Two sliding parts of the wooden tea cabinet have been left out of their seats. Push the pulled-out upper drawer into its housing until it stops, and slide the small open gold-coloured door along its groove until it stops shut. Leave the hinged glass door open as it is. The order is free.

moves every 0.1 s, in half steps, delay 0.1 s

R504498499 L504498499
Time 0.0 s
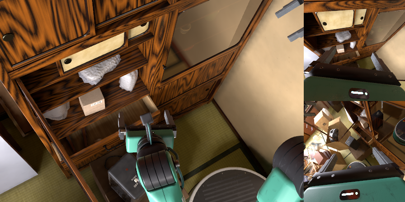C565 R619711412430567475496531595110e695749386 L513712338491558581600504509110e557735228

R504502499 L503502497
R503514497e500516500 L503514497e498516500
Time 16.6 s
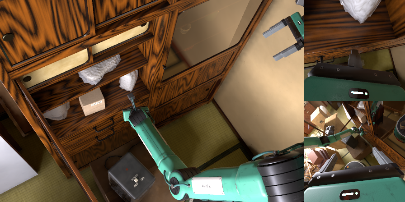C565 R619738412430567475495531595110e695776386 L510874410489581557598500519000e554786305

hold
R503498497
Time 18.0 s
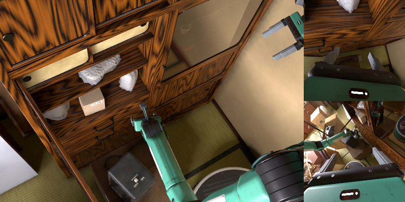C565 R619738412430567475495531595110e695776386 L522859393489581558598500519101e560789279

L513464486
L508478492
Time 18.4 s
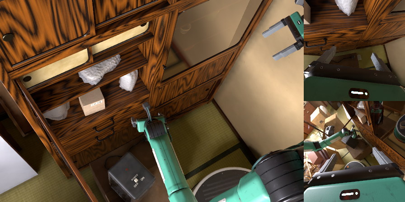C565 R619738412430567475496531595110e695776386 L525852390489581558598500519110e561788273

hold
hold
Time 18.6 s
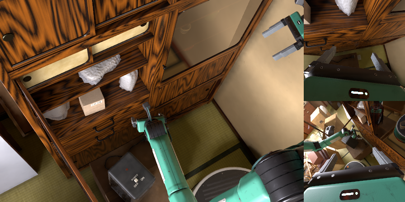C565 R619738412430567475496531595110e695776386 L525852390489581558598500519110e561788272

hold
hold
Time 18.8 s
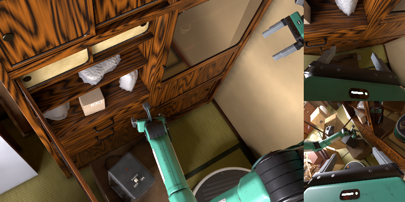C565 R619738412430567475496531595110e695776386 L525852390489581558598500519110e561788272

hold
hold
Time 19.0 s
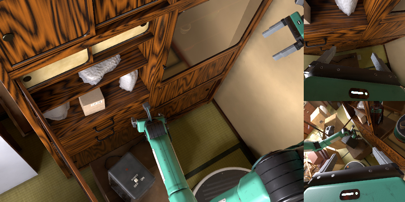C565 R619738412430567475496531595110e695776386 L525852390489581558598500519110e561788272

hold
hold
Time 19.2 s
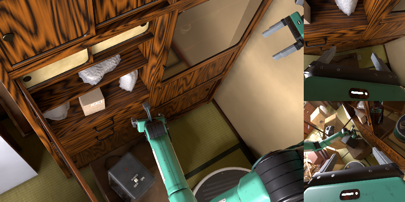C565 R619738412430567475496531595110e695776386 L525853390489581558598500519110e561788272

hold
hold
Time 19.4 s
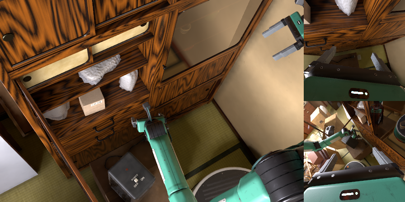C565 R619738412430567475496531595110e695776386 L525853390489581558598500519110e561788272

hold
hold
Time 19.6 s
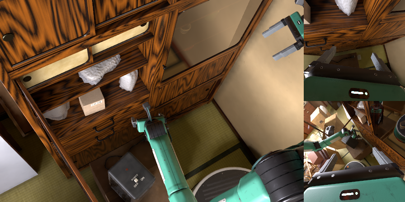C565 R619738412430567475496531595110e695776386 L525853390489581558598500519110e561788272

hold
hold
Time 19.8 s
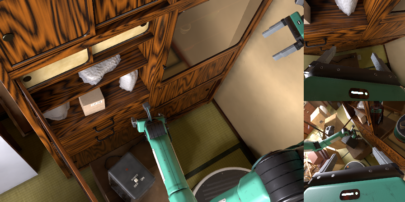C565 R619738412430567475496531595110e695776386 L525853390489581558598500519110e561788272

done
